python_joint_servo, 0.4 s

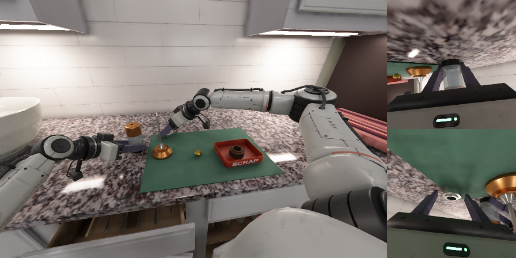R joints 120 71 -122 98 88 -42 15, 612 -382 26, 68 17 -71, -24 97 0, 85. L joints 72 -8 -57 50 82 -49 -34, 619 -238 20, 25 -83 -50, 96 29 0, 52. Torso joints 269. Base. Head -46 29. Camera 133 -65 351, 61 -63 -48, -72 -70 0
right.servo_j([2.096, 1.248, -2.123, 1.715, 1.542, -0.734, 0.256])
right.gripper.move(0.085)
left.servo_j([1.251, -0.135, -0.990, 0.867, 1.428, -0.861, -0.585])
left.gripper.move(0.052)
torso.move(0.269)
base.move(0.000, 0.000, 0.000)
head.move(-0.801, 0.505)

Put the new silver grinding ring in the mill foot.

right.servo_j([2.102, 1.247, -2.133, 1.715, 1.540, -0.728, 0.258])
right.gripper.move(0.045)
left.servo_j([1.249, -0.137, -0.988, 0.860, 1.431, -0.862, -0.591])
left.gripper.move(0.040)
